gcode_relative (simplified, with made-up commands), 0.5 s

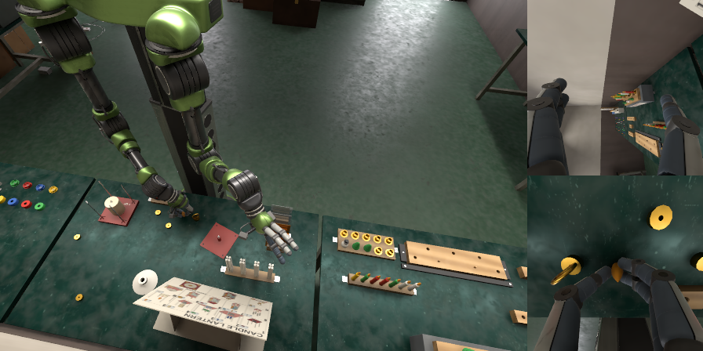R 210 138 22, 0 0 -100, 33 -94 0, 8, tips 0 -13 146, 12 13 147, -12 13 147. L 339 665 410, 49 86 -14, -8 -12 -99, 126, tips 0 75 145, 12 -74 147, -12 -74 147. Base. Camera 618 694 1176, -54 -21 -81, -40 92 3

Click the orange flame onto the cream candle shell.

T1 G91 G1 X18.0 Y-24.2 Z58.0 A-0.2 B-0.1 C-4.7 S0.0
T1 M100 (thumb) 0.0 1.4 -0.5
T1 M100 (index) 0.0 -1.1 -0.6
T1 M100 (middle) 0.0 -1.0 -0.5
